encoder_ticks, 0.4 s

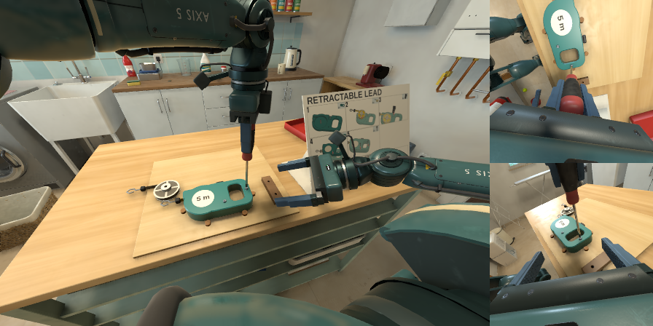R joints 72 108 -86 141 -35 24 -68, 338 -225 107, 51 77 -39, 83 -56 -1, 110. L joints 129 -19 -110 56 -41 87 124, 408 -162 197, 0 0 -100, 84 -54 0, 29. Torso joints 306. Base. Camera 109 -33 396, 73 -30 -62, -38 -93 0
2863,3276,1072,3648,1651,2318,1269,110,3514,1829,794,2680,1580,3042,3455,29,306,0,0,2048

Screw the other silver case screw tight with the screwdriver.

2863,3275,1072,3648,1651,2318,1270,110,3510,1829,786,2691,1581,3028,3486,0,305,0,0,2048
